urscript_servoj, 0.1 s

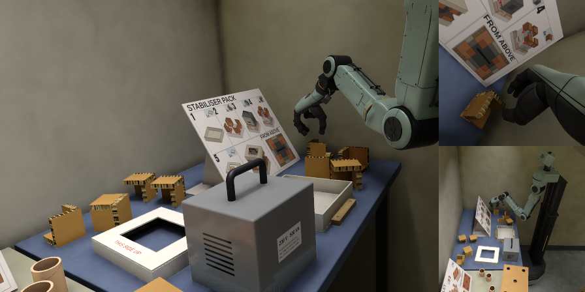R joints 51 6 115 8 -78 -46, 433 -402 108, -8 -40 -91, 98 -20 0, 41, tips 19 26 148, 30 86 150, 8 86 150, -14 48 80. Torso joints 689. Base. Camera 150 821 354, 47 -86 -22, -88 -46 -10
servoj([0.8874, 0.1011, 2.0115, 0.1335, -1.3671, -0.7992])
rq_move(164)
set_thumb([0.019, 0.026, 0.148])
set_index([0.030, 0.086, 0.150])
set_middle([0.008, 0.086, 0.150])
set_ring([-0.014, 0.048, 0.080])
set_torso([0.689])
set_base([0.000, 0.000, 0.0000])

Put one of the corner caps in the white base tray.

servoj([0.8878, 0.0918, 1.9925, 0.1348, -1.3395, -0.8034])
rq_move(180)
set_thumb([0.019, 0.031, 0.148])
set_index([0.030, 0.081, 0.150])
set_middle([0.008, 0.081, 0.150])
set_ring([-0.014, 0.049, 0.080])
